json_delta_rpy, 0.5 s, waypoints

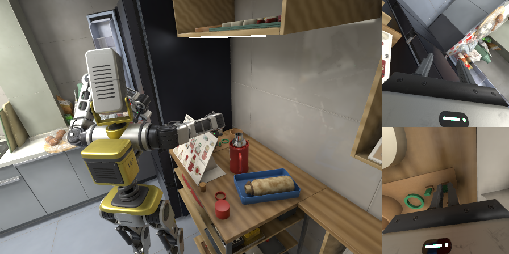R 546 -357 858, 0 0 -100, -55 84 0, 12. L 359 68 1169, 50 50 -70, 8 78 62, 58. Base. Camera -635 -503 1630, 86 22 -46, 19 -97 -12

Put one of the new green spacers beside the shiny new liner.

{"right": {"position": {"x": -0.6, "y": -0.6, "z": 28.0}, "rotation": {"roll": 0.0, "pitch": 0.0, "yaw": 0.3}, "grip": 0.00}}
